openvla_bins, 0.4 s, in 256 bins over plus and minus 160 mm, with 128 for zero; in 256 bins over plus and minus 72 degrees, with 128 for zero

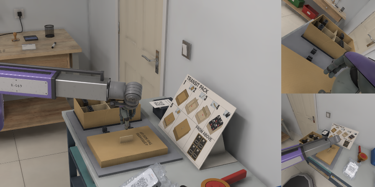R -70 137 1775, 0 92 39, -25 -38 89, 37, tips 14 22 121, 24 73 123, 6 74 123, -9 32 78, -18 32 71. Base. Camera 945, 2 -92 -40

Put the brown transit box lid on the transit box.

132 145 109 130 110 121 100 128 128 128 128 128 128 128 128 128 128 128 128 128 128 128 128 128 128
